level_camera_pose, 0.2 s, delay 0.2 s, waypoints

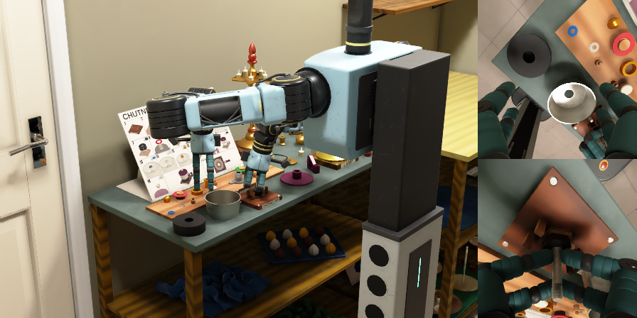R 27 859 1943, -25 97 0, -1 0 -100, 5, tips 19 -11 109, 19 11 109, -19 6 107, -19 -6 107. L -104 759 1814, 0 100 0, -7 0 100, 101, tips 18 59 131, 19 -59 131, -19 -59 131, -19 59 131. Base. Camera 887, 0 36 93, 100 1 0
R507715736475597500499500400005t500500500i500500500m500500500r500500500 L474690703500600500493500600101t500500500i500500500m500500500r500500500 B500500500

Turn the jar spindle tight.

R507713735476597496516500401017t500494500i500506500m500509501r500491501 L474690703500600500493500600102
